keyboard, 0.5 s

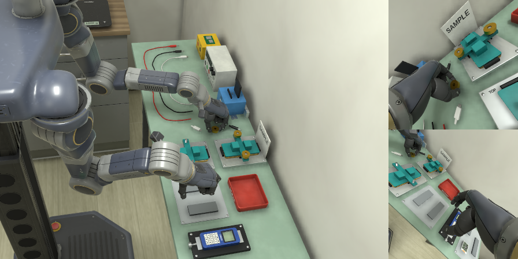R 94 956 681, 0 100 0, 88 0 47, 62, tips 15 8 124, 23 85 125, 7 85 125, -10 40 66, -22 39 60. L 176 1091 1049, 0 100 0, -97 0 -23, 10, tips 15 -29 124, 15 -65 126, 6 -43 73, -10 -40 64, -21 -39 58. Base. Camera 1957, 7 72 69, 100 -9 0

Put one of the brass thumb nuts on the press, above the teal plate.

L> a4 r53 s10 e4 x10 thumb 0 -3 -1 index 0 3 -1 middle 0 0 -4 ring 0 0 -4 little 0 -1 -3
